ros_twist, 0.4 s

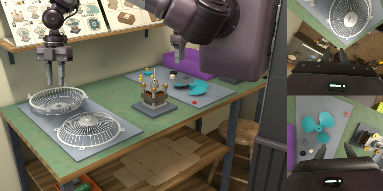R 416 -309 188, -1 1 -100, -15 99 1, 60. L 565 296 234, -10 20 -98, -91 -42 0, 30. Base. Camera -218 866 589, 54 -74 -41, -81 -58 -1

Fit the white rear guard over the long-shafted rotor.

right_twist: {linear: {x: 0.039, y: -0.223, z: 0.007}, angular: {x: -0.01, y: -0.01, z: -0.63}}
right_gripper: {position: 0.060}
left_twist: {linear: {x: 0.168, y: -0.133, z: -0.079}, angular: {x: 0.25, y: 0.01, z: -1.56}}
left_gripper: {position: 0.020}
cmd_vel: {linear: {x: 0.000, y: 0.000}, angular: {z: 0.000}}
